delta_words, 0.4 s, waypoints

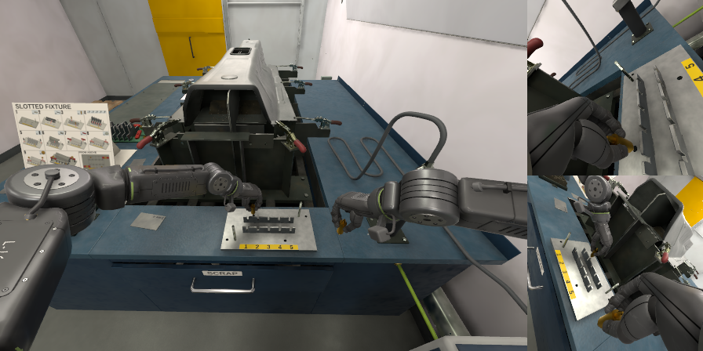R 186 394 283, 0 100 0, -50 0 87, 7, tips 12 29 104, 20 47 105, 4 50 105, -8 36 47, -19 35 43. L -37 520 445, 2 100 5, -87 4 -49, 8, tips 12 -28 104, 20 -48 105, 5 -49 106, -8 -36 47, -18 -35 43. Base. Head 0 40. Camera 1331, 0 65 76, 100 0 0

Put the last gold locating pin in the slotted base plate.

R right 0 close 7t501517494i499493497m500490495r500499501l500500500 L down 4 near 1 tipaway 0 close 8t501481493i498508497m500511494r500501500l500500500 B500500500 E501500
